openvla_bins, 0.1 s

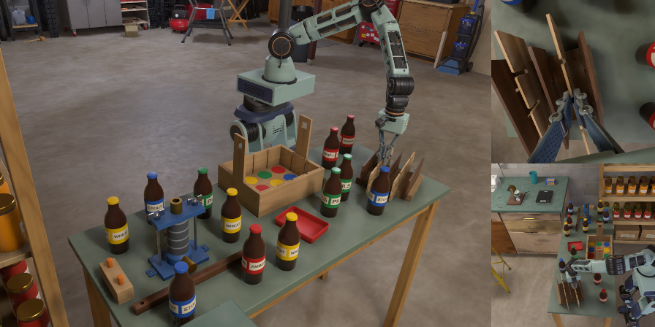R 504 -16 1490, -4 87 49, -83 -30 46, 5. Base. Camera 779, 5 -87 -49

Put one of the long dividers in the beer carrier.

128 121 124 128 128 128 0 128 128 128
